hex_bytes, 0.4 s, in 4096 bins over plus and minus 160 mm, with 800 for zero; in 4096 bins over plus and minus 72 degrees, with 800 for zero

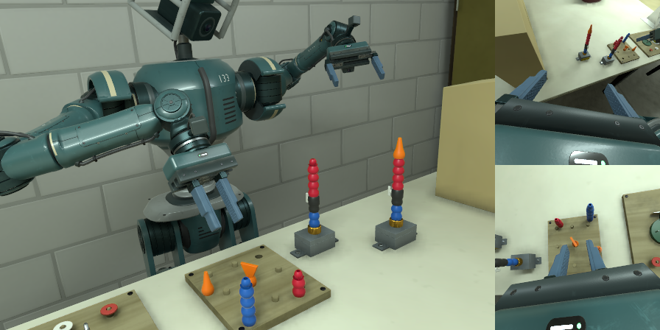R -55 261 569, 38 79 -48, -78 0 -62, 33. L 285 97 1036, 7 56 -83, -100 8 -3, 110. Base. Camera 1388, -2 29 96, 100 7 0

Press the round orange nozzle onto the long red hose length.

7B7A218AD7C27EF843B32800800800800800800000800800800
